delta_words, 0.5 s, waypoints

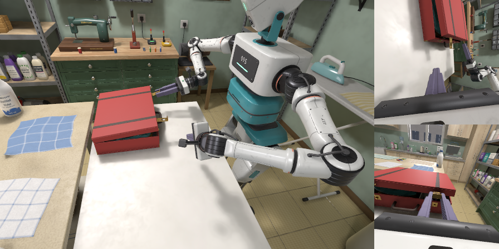R -122 560 951, -93 29 -23, -24 1 97, 26. L 51 556 605, -24 60 77, -19 -80 56, 0. Base. Camera 681, 4 63 78, 100 -7 0

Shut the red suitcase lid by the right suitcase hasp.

R right 2 down 28 near 1 tipaway 0 close 3 L left 69 up 37 away 55 tipnear 4 ccw 13 tipright 2 open 1 B500500500
